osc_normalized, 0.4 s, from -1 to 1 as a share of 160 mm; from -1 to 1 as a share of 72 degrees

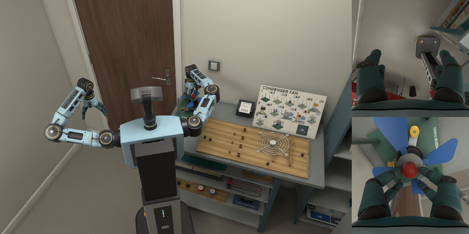R 590 -337 149, 0 0 -100, -65 76 0, 34, tips 18 -25 131, 19 25 131, -19 25 131, -19 -25 131. L 339 322 313, 0 0 -100, 0 -100 0, 112, tips 19 66 131, 19 -66 131, -19 -66 131, -19 66 131. Base. Camera -994 19 1457, 72 -11 -69, -18 -98 -4

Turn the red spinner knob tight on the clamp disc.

[-0.092, 0.024, 0.001, 0.006, 0.001, 0.685, 0.39, 0.000, 0.000, 0.000, 0.000, 0.000, 0.000, 0.000, 0.000, 0.000, 0.000, 0.000, 0.000, 0.000, 0.000, 0.000, 0.000, 0.000, 0.000, -1.00, 0.000, 0.000, 0.000, 0.000, 0.000, 0.000, 0.000, 0.000, 0.000, 0.000, 0.000, 0.000, 0.000, 0.000, 0.000]
